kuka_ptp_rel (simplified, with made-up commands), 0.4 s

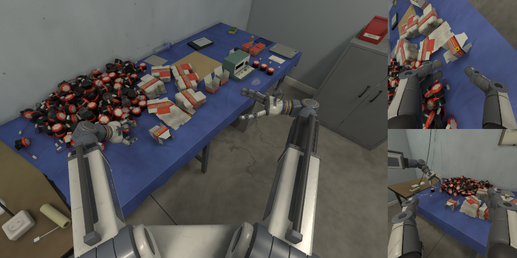R joints 30 84 147 84 -107 -11, 590 -214 348, 21 98 -7, 98 -21 6, 126, tips 0 -75 146, 12 74 147, -12 74 147. L joints 29 83 13 43 -67 -33, 567 279 194, 57 -40 -72, -82 -24 -52, 42, tips 0 32 146, 12 -26 147, -12 -26 147. Torso joints 673. Camera 37 -1 877, 62 -1 -78, -1 -100 0

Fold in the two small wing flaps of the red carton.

L: PTP_REL {A1 -12.52, A2 -2.94, A3 0.3, A4 -14.32, A5 11.21, A6 7.74}
L: GRIP(25.8)
L: SET_thumb({thumb_x 0.0, thumb_y -7.6, thumb_z -3.0})
L: SET_index({index_x 0.0, index_y 6.0, index_z -1.9})
L: SET_middle({middle_x 0.0, middle_y 6.0, middle_z -1.9})
